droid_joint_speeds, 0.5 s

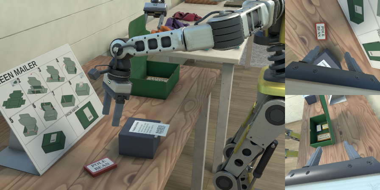R joints 83 34 -81 43 127 -87 -87, 582 -205 228, -6 70 -71, 100 7 -1, 69. L joints 88 82 -103 83 80 -68 51, 418 565 127, 13 18 -97, 72 -69 -3, 79. Torso joints 436. Base. Camera -26 1405 612, 35 -85 -40, -93 -38 0

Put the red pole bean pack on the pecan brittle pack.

[0.01, 0.00, 0.00, 0.00, 0.00, -0.01, 0.01, 0.38, -0.12, -0.13, -0.23, -0.62, 0.17, 0.42, 0.06, 0.29, -0.005, 0.000, 0.000, 0.000]
